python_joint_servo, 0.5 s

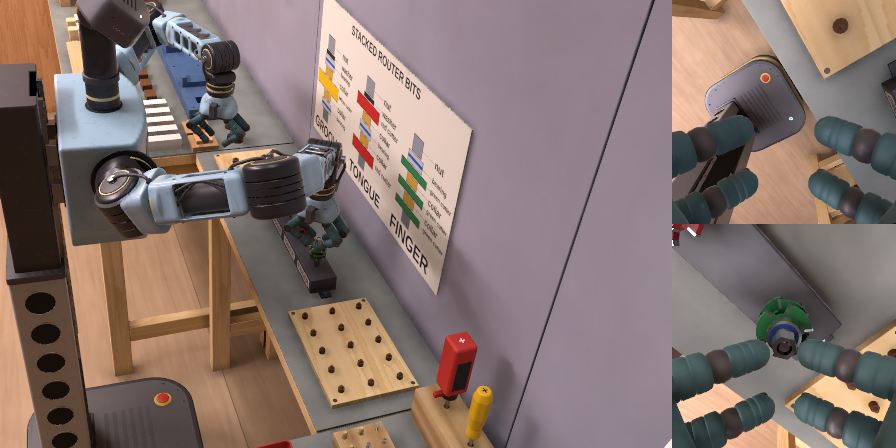R joints 118 37 -122 107 108 -70 102, 451 -140 100, 0 0 -100, 75 -66 0, 14, tips 19 -15 110, 19 15 110, -19 14 109, -19 -13 109. L joints 114 67 -97 139 -71 95 41, 310 201 175, -2 2 -100, 86 -51 -3, 31, tips 19 23 109, 19 -24 109, -19 -23 109, -19 23 109. Torso joints 651. Base. Camera 6 -1347 1044, 31 76 -57, 94 -32 9
right.servo_j([2.059, 0.638, -2.137, 1.867, 1.883, -1.222, 1.780])
right.gripper.move(0.014)
right.move_thumb(0.019, -0.015, 0.110)
right.move_index(0.019, 0.015, 0.110)
right.move_middle(-0.019, 0.014, 0.109)
right.move_ring(-0.019, -0.013, 0.109)
left.servo_j([1.988, 1.169, -1.685, 2.426, -1.244, 1.650, 0.722])
left.gripper.move(0.031)
left.move_thumb(0.019, 0.023, 0.109)
left.move_index(0.019, -0.024, 0.109)
left.move_middle(-0.019, -0.023, 0.109)
left.move_ring(-0.019, 0.023, 0.109)
torso.move(0.651)
base.move(0.000, 0.000, 0.000)

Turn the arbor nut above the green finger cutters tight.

right.servo_j([1.948, 0.638, -2.028, 1.759, 1.836, -1.302, 0.419])
right.move_middle(-0.019, 0.013, 0.108)
right.move_ring(-0.019, -0.014, 0.109)
left.servo_j([1.987, 1.169, -1.686, 2.427, -1.247, 1.648, 0.722])
left.move_thumb(0.019, 0.024, 0.109)
torso.move(0.652)
